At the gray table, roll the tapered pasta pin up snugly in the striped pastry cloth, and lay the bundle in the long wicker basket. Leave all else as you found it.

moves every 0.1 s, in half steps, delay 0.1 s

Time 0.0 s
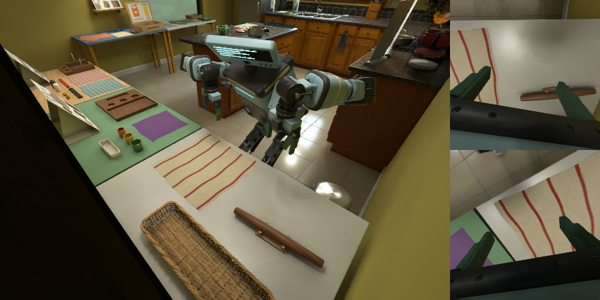C541 R480637486500600500555500417110e446593554 L549624408500600500555500417110e621582433

hold
B499502506
B496508520
B492515538
B488520552
B487523558
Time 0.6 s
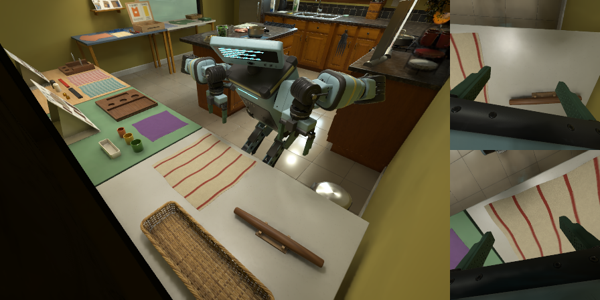C541 R490637477501600500562500421110e449594545 L565624405501600500562500421110e631582435

B488522555
B490517544
B494510528
hold
hold
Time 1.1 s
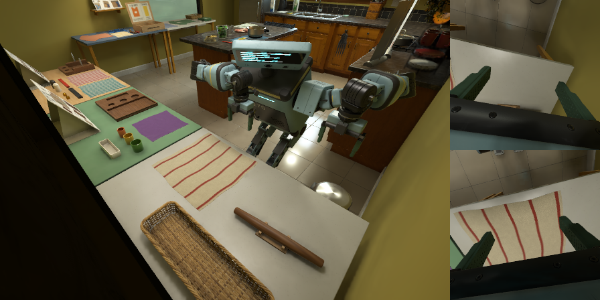C541 R515637462500600500574500432110e464593521 L601624403500600500574500432110e662582445

hold
hold
hold
hold
hold
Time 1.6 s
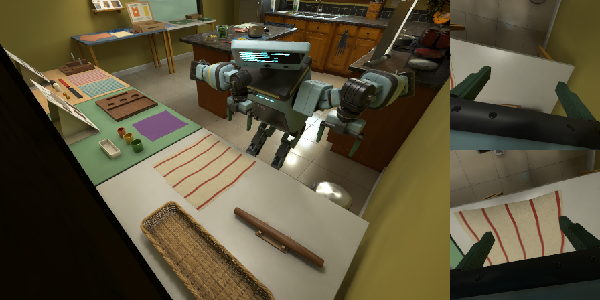C541 R513637463500600500573500432110e463593521 L599624403500600500573500432110e662582445

hold
R500508500e497528492 L500508500e501514494
R500524500e492570481 L500522500e502538487
R500540498e491598475 L500538498e501556484
R500548498502500500500e495602474 L500548498e503564483
R500548498e498592478 L500548498500500500500e501560486
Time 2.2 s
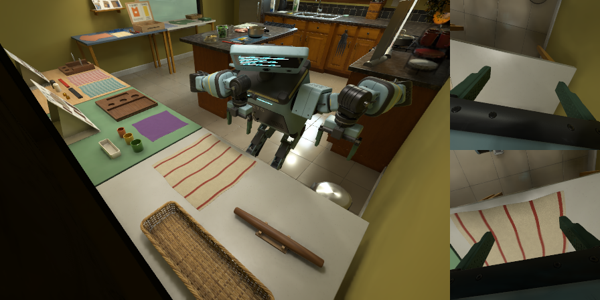C541 R513644463501600500573500432110e462607517 L599630403500600500573500432110e663590443

R500542500e501582482 L500542500e500556488
R500532502e503574481 L500532502e501552492
R500516502498500500500e507560482 L502516502e499538496
Re506532489 Le500518498
hold
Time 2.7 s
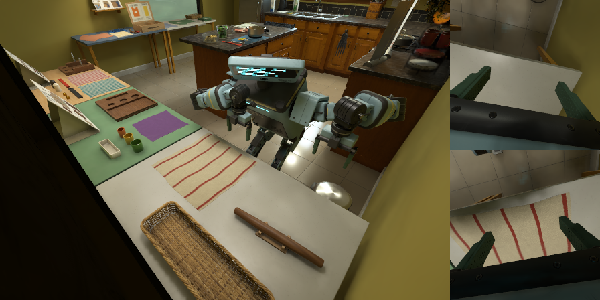C541 R514652463501600500573499432110e462629512 L599639403500600500573500432110e663605440

hold
hold
hold
E490496
E465487
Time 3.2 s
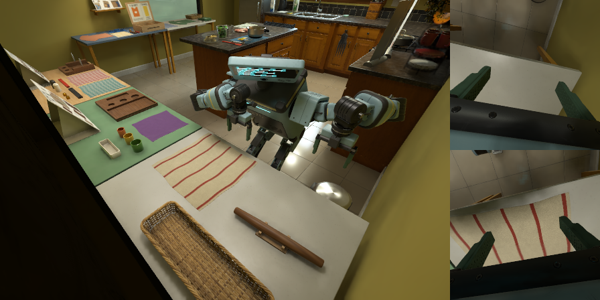C541 R514652463501600500573500432110e463629511 L599639403500600500573500432110e663605440

E437475
E420469
E425471
E449480
hold
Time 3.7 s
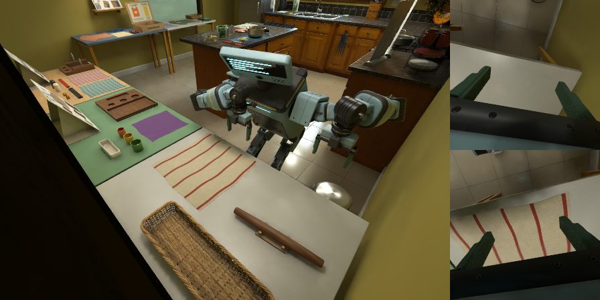C541 R514652463501600500573500432110e463629511 L599639403501600500573500432110e663605440

hold
hold
hold
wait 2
R488500510498498501500e486490511 L509508506490506499497e516508514
R474500522e469478530 L518520512478514500490e532512531
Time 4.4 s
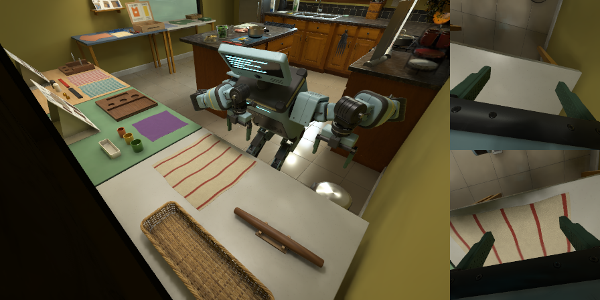C541 R514652463501600500573500432110e463629511 L599639403501600500573500432110e663605440

R456498538498496501500e452464550 L514528507468526502500e542512547
R442498550498492504500e439454571 L505536497461540506494e543502563
R429500560496492505500e435450587 L480534473465552513500e530516535
R426500562495492503500e440448599 L454522447475556514496
R439500549498492501500e454460587 L449512443485546510500
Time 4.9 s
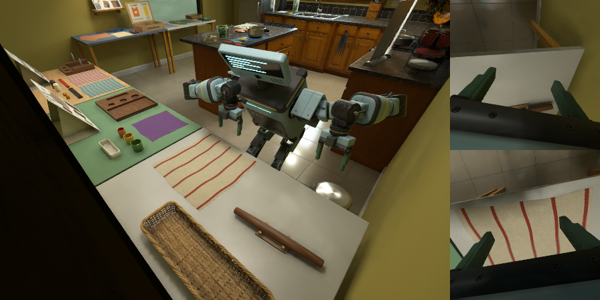C541 R500652474498600497577500436110e449620527 L600646402491596473550481416094e673608451

R458500534501494502500e475474557 L459504455493530504500
R470498527499496503500e482482545 L467498464497522502500
R473500525e483492540 L469498467498520501500
R470502524498498501500 L469498467497518499500e473530458
R469500522498496501500 L471498466497516499496e476496475
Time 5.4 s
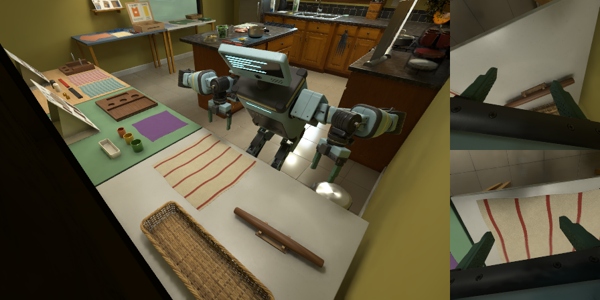C541 R488652485496600495580500440110e441613544 L589648390477593471523477406090e667620438

R470500524 L470498469499516498500e476458489
R471500526498498501500 L469496470499516498500e475436497
R471500526498496501500 L468496469499516498500e468432499
R470500524498496501500 L468496469499516498500e465440497
R469500525499496503500 L469498467498518497497e458444494
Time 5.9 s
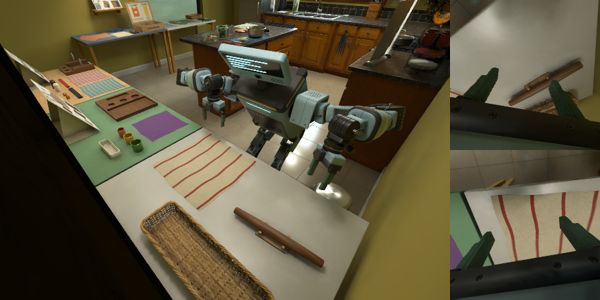C541 R480652491496600493582500443110e436615555 L580647381474593474507475403086e660609435

R456500536499496503500 L455496453500524493500e429424489
R440500551497494502500 L438494438500532488497e394426473
R430500557497492502500 L424496430499538484500e372446461
R433500555497492502500 L419498431500540481500e364474455
R447500546497494502500 L423498436501540480496e364498455
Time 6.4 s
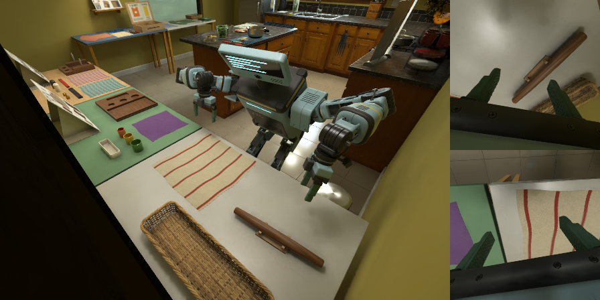C541 R466652503494599490585500447110e432619572 L566646366477595481479476405080e636591429

R464500533498496501500 L431498449504538481500e373520458
R475500521499496503500 L440496458504534481500e382536465
R486500511 L448498464502530482500e392544473
R493500504 L459498474502524484500e407542482
L473498484502516492500e437532491
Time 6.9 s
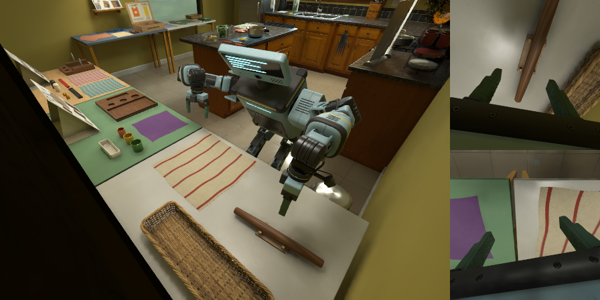C541 R456652511493599488587501451110e432622585 L547645353490599490445486418076e601597418

hold
hold
hold
L503498501499500498500
L510488505497500495500
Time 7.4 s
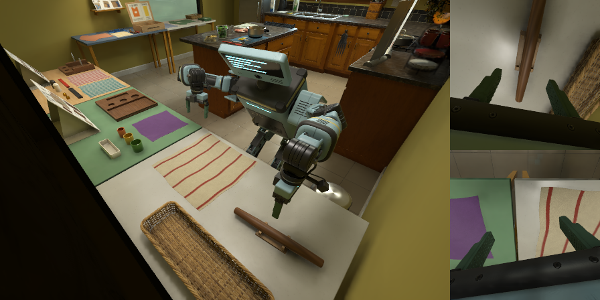C541 R456652511493599488587501451110e432622585 L544645351493599492438489422076e593601417

R499500503499500498500 L523472514493502493500e535482503
R500500504499502498500 L544448524488506489500e560466511
R500500504 L561430532485508484500e568450525
L573424539484508482500
L579428542484508482500
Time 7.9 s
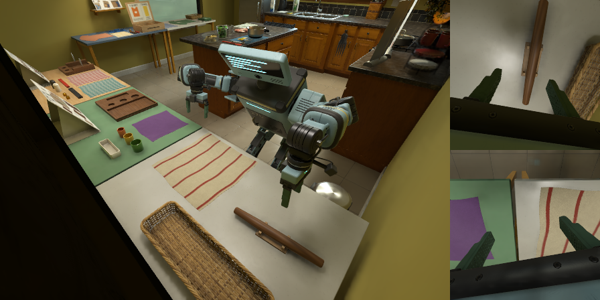C541 R456652512493599488587500450110e432622586 L553635356502599483434488425076e604593420

L589436542484504482500
L597446542485502484500
L602458543489500486500e591484541
L606470546491498489500
L606482546490498492500
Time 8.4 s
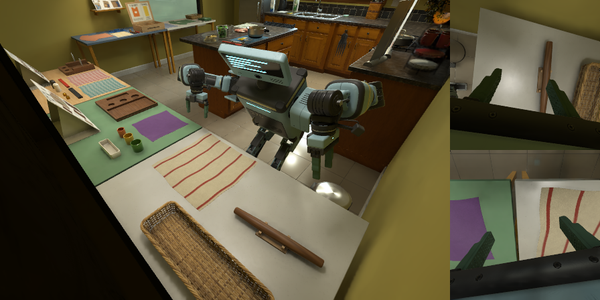C541 R456652512493599488587500450110e432622586 L578618368515594468430488430076e629585431

L608494545491496497500
L608510545493496500500
L599524543495498503500
L567528530498500504500
L535526518500500504500
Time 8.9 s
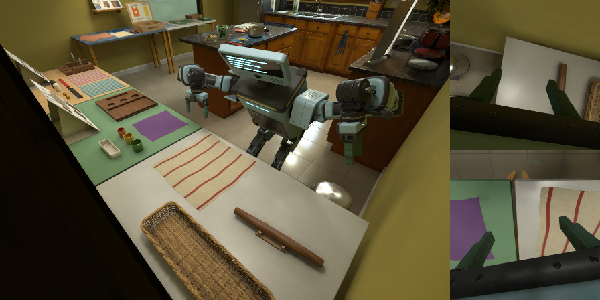C541 R456652512493599488587500450110e432622586 L606618380517590460431482430076e658600438

L522524512502500506500
L521526510502500506500e520554494
L523526509502500506500e519548500
L521524510500500507500e520544506
L510526505501502509500e516546502
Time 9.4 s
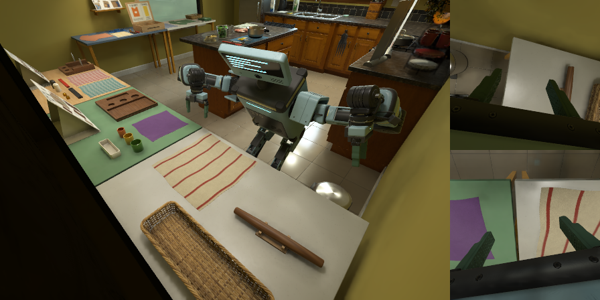C541 R456652512493599488587500450110e432622586 L614625384511591460432478430076e665616437

L497528499502504511500e510536501
R500500500 L491532497502504511500e514520510
L492532498500504512500
L492530498501506513500
L484534494503506515500
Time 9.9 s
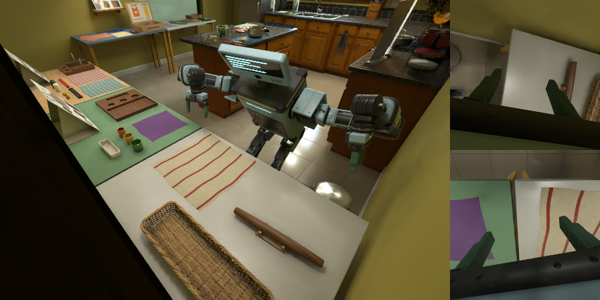C541 R456652512493599488587500450110e432622586 L614633384501592460432471433076e670623439

L453542476506508520500
L422546460509512525500
L405540452511512521500
L401526450513510516500e408588398
L399516451512508511500e383582404
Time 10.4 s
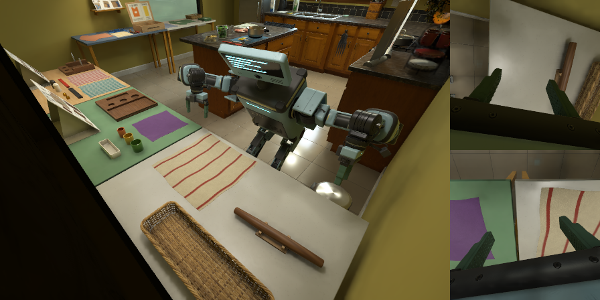C541 R456652512493599488587500450110e432622586 L598643377480592467432463437076e665631433

L396508450512506507500e377550420
L396510453516502502500e384512439
L396506453515500497500e390476452
L397502452513496491500e391458464
L399500451512490490500e381446470
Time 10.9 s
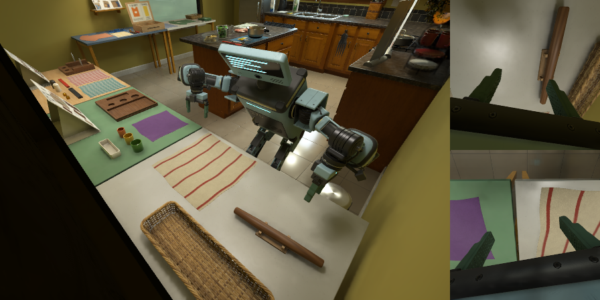C541 R456652512493599488587500450110e432622586 L570647363475595482431469434076e632640412

L414498456511484488500e381450482
L427494461509482485500e380452495
L439494468507482486500
L452494474506482487500
L469496482502486489500
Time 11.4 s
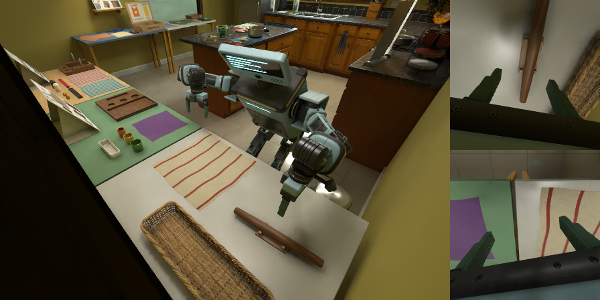C541 R456652512493599488587500450110e432622586 L547646352489599491437486423076e599626409

L486498490500492496500
L500500496
hold
L502500499500500500500
hold
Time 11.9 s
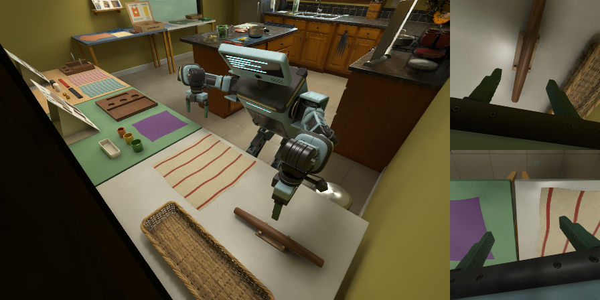C541 R456652512493599488587500450110e432622586 L543645350494599491442489419076e589621411

hold
L501516497500500500497
L501536494
L501558490500500500494
L500574488501500502489
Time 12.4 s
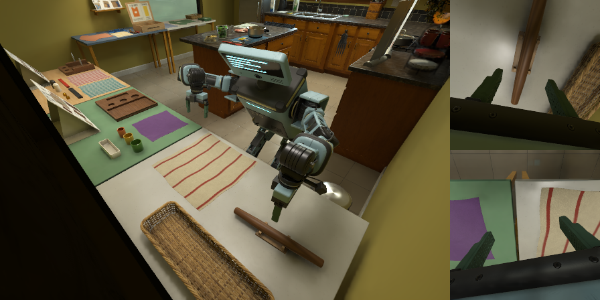C541 R456652512493599488587500450110e432622586 L543649350494599491442490419073e590624411

L500582488
L502578489
L500564493
L498552494500500500495
L497544495
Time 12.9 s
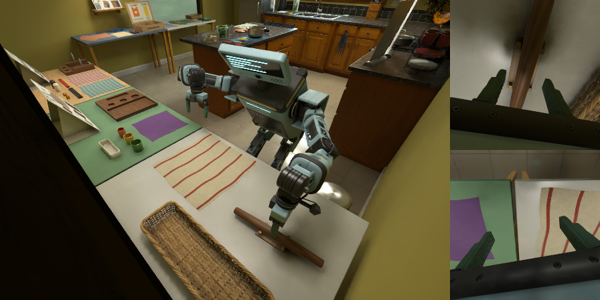C541 R456652512493599488587500450110e432622586 L543669347494599492442490419062e593635409

L498542497
L498532497
L499520498
hold
L500502500
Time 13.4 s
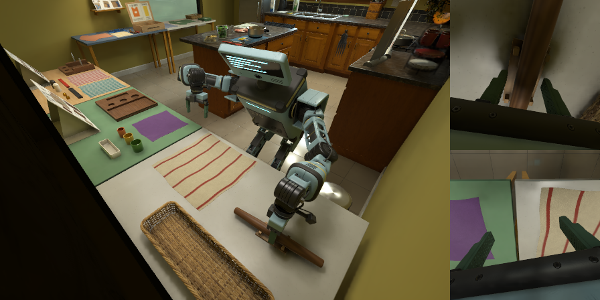C541 R456652512493599488587500450110e432622586 L542679346494599492442490419057e593640409

L502500499500500500460
L500500500500500500460
L500500500500500500460
L500500500500500500463
hold
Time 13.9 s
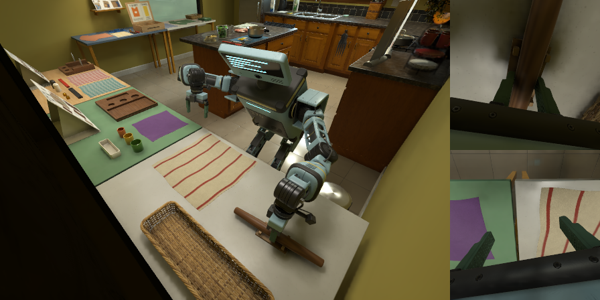C541 R456652512493599488587500450110e432622586 L542679346494599492442490419034e593640409

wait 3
R499502503503482501493 L500488500
R498506504503462501485 L499472503
R498506504504456500500 L495454508e500472500
R498506504506456501492 L490442521
R498506504504456502500 L477450546502502499500
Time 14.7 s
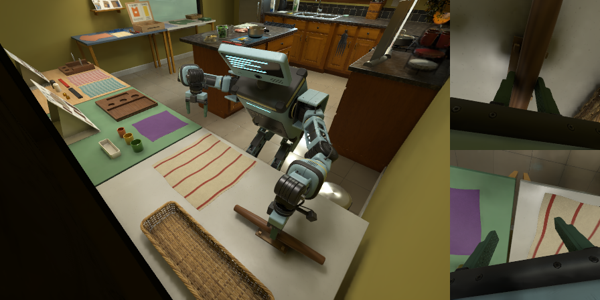C541 R456653512496599489596501471095e431624587 L542674347494599492442490419034e593637409

R498506504506458501493 L463468572
R498506504506458501500 L452484591502504499500
R498506504506458501493 L445494602503504498500e504510500
R497506507506456501500 L443496606503504498500e503492501
R499506506506456501492 L444498608503504498500e498480501
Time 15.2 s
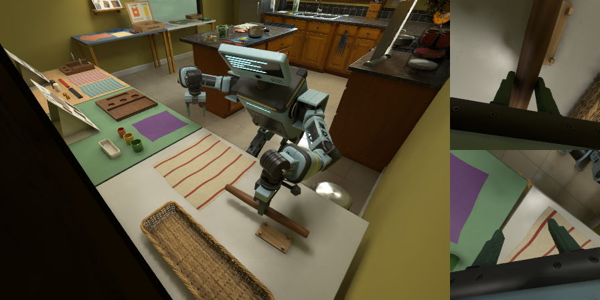C541 R455655513498600493599502512073e431626586 L531666367495600493440491420034e596638408

R498506504504458500500 L444502608504504500500e487478501
R498506504504458500493 L442504609504504500500e476480504
R496506505504458502500 L442504609503504498500e461488506
R496506505504456502492e500498500 L442504609503506498500e453482509
R496506505506456501500e502488503 L443506606503506498500e453482512
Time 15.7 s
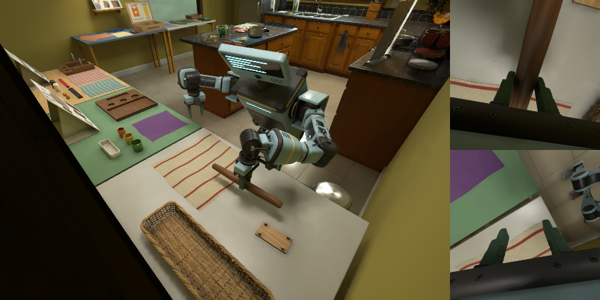C541 R454656515500600497586502551058e431627585 L516666396496600495437494422034e591633409

R498504504506460501500 L443506606503504498500e443490515
R499502503503476501500 L443506606503504498500e438500519
Re504496502 L444506608503504498500e434498524
L445504607503504498500
L444502605
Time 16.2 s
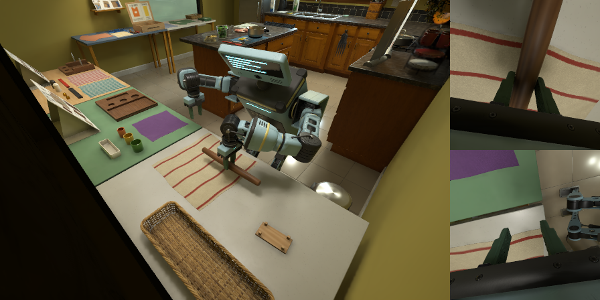C541 R454658516500600500568500573050e431626586 L500668426499600498434497425034e575631414

L445506602503504498500
L450506592
L464504569503504501500
L477500546e471494521
L488500522
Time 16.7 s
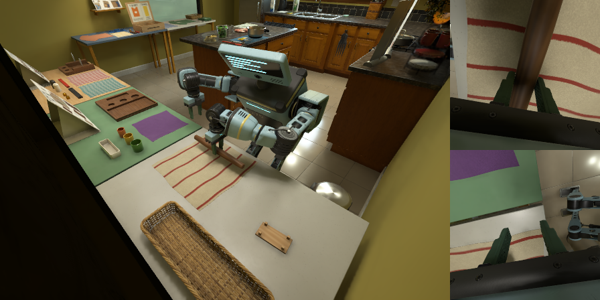C541 R454657516500600500569500573050e431625586 L486669451500600500432500427034e557631424

L496498505500500500500
hold
hold
L499516503
L496536505
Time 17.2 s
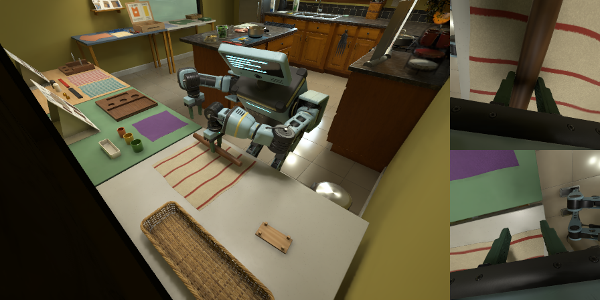C541 R454657516500600500569500573050e431625586 L485669454500600500431500427034e555630426

L494548506
L494546506
L498534504
L500520500
L500510500
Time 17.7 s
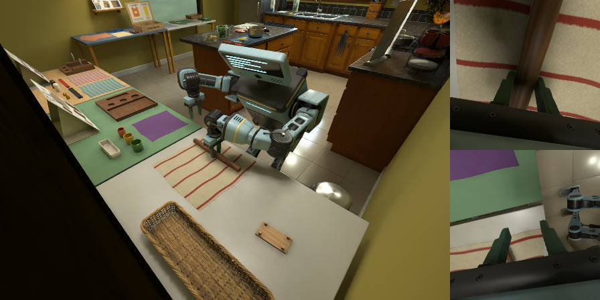C541 R454657516500600500569500573050e431625586 L484680456500600500431500427034e554637426

hold
hold
L502502499
L502500499502500499514
L500500500
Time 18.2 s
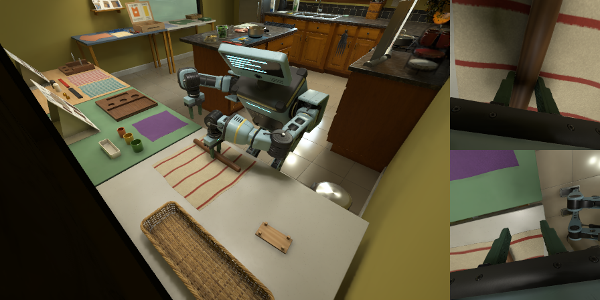C541 R454657516500600500569500573050e431625586 L484680456500600500431500427034e554637426

L500498500500500500500
hold
L500498500
L502488496
L509474492
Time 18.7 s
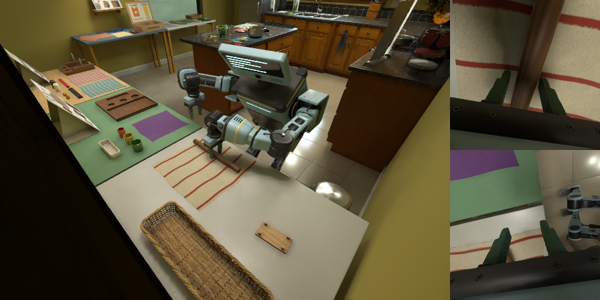C541 R454657516500600500569500573050e431625586 L484680456500600500431500427048e554637426

L518456488e517472489
L526446485e522462486
L545454485e541456476
R503502498500500500496 L566474488500500500496e558466467
R525514476 L580490491
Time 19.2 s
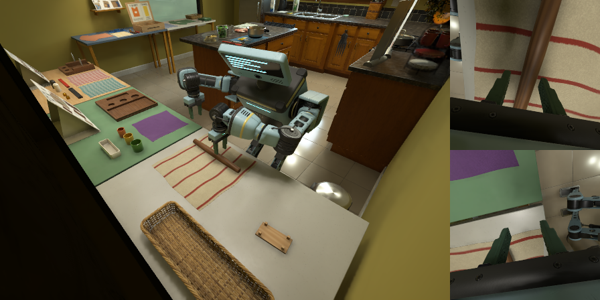C541 R454657516500600500569500573050e431625586 L492669452499600500431500427047e560629422

R548532457500500500493 L588506496499500498494
R558538446 L587520498
R558536446500500500496 L579528504502500499497
R559536447 L561528506
R557536449500500500497 L540520503
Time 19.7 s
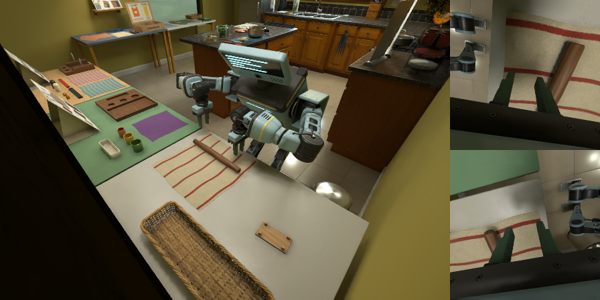C541 R467666503500600500569500573038e431627572 L515672452499600500431500427035e579630413

R557536449e511506429 L520510501
R554536451e515504431 Le504494500
R534520471 L500500500
R511506491
hold
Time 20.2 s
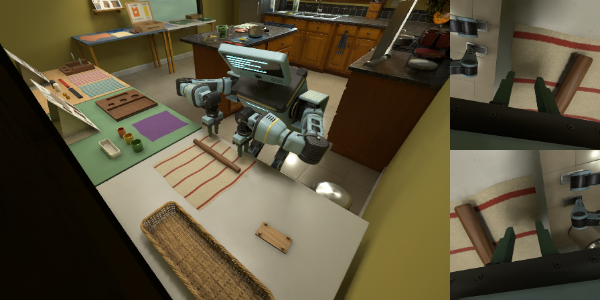C541 R480674492500600500569500573035e434628554 L519674452500600500431500427035e583631411

hold
L500500500
hold
R500506500 L500508500
R500520500 L500522500
R502532499 L500532500
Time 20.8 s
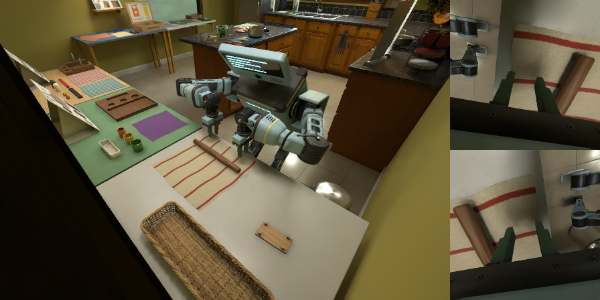C541 R480675492500600500569500573035e434629554 L519676452500600500431500427035e583632411

R501536497 L500536500
R502532499500498500500 L501532502
R500524500 L501524502
R500516500 L500514500
hold
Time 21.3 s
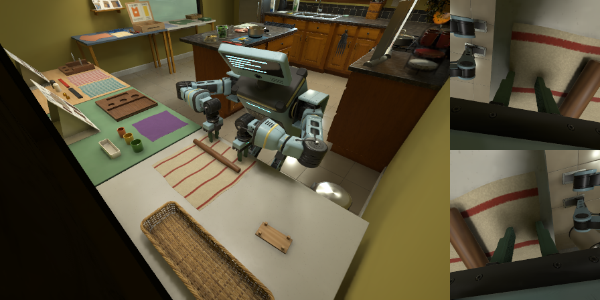C541 R480682492500600500568500573035e433634553 L519683452500600500431500427035e584636411

hold
R497506499500500500490 L499508498499500498490
R496504498498500501490 L498504497499500498490
R494502494498500501490 L496504493498500501490
R492502491500500500490 L495504492498500501490
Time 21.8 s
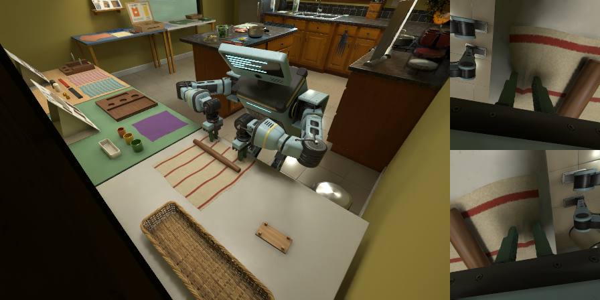C541 R480682492500600500568500573025e433634554 L518683452501600500431500427025e583636411

R492504491500500500490 L492504491
R492502491501500502492 L492504491500500500492
R493502493501500502495 L493504493500500500492
R494502494 L496502493
L497502495
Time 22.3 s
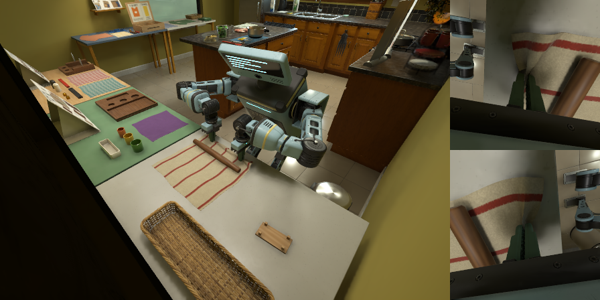C541 R478682490500600500568500573003e434634553 L517683450500600500431500427006e583636411

L498502497500500500495
R497496499 L499496498
R496488498 L498488497
R487470487 L490472488
R481460479 L482462480
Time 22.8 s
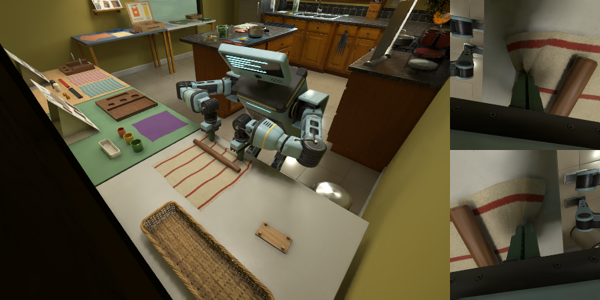C541 R477681489500600500568500573002e434633553 L516681449500600500431500427002e583636411

R486472485 L487472487
R494492494
hold
L500500500
hold
R498496497 L497496495
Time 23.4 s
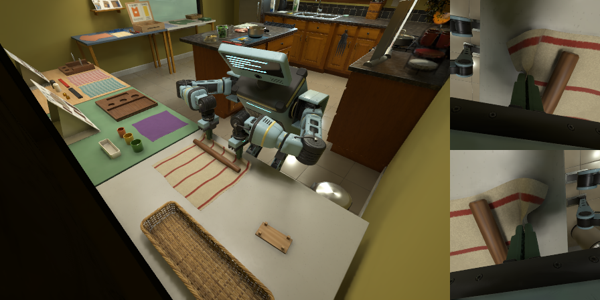C541 R475676486500600500568500573002e434631551 L514676447500600500431500427002e581633412

R491490489e500490500 L491490489
R480484480e502484496 L482484483
R472478471 L475478476
R466476462 L469476467e489484505
R465484461 L467484464e487484506
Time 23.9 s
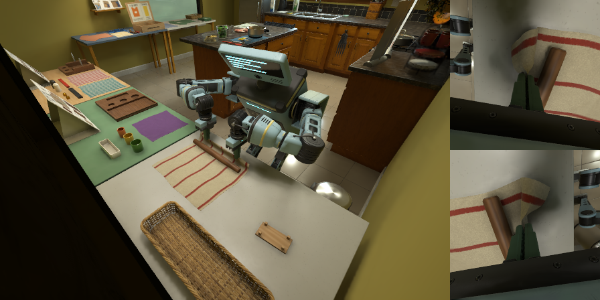C541 R471672482500600500568500573002e435628550 L510673443500600500431500427002e579631412

R463494462 L466494462
R464504463 L466504462
R468514466 L468514466
R474522471 L473522472
R482526480 L482526480
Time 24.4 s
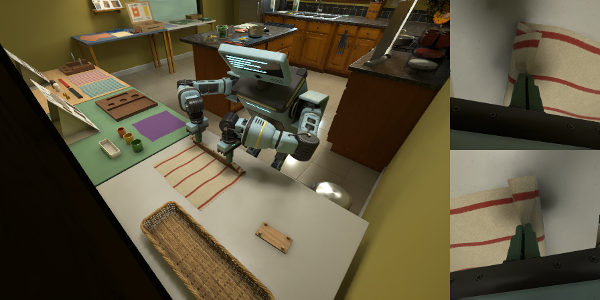C541 R461672472500600501568500573002e437628544 L501672433501600500431501428002e574630414

R489528490 L491528489
R501526502 L501526502
R514518515 L514518515
R519508521 L520510520
R516502518 L518504520
